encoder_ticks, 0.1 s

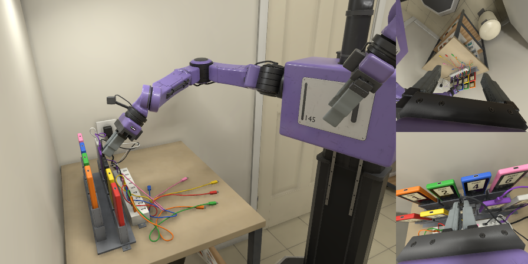R joints 109 80 67 105 -108 -62 -108, 605 -461 965, 69 -20 -70, -29 -96 -1, 11. L joints 152 61 68 129 -21 -81 18, 348 98 1158, 17 -48 -86, 94 34 0, 94. Torso joints 712. Base. Camera 926 333 1343, -61 -70 -37, -74 67 -3
3284,2962,2809,3245,822,1347,817,11,3782,2743,2816,3517,1804,1130,2253,94,712,0,0,2048

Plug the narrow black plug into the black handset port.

3281,2962,2806,3248,814,1347,822,0,3782,2743,2816,3517,1804,1130,2253,94,712,0,0,2048
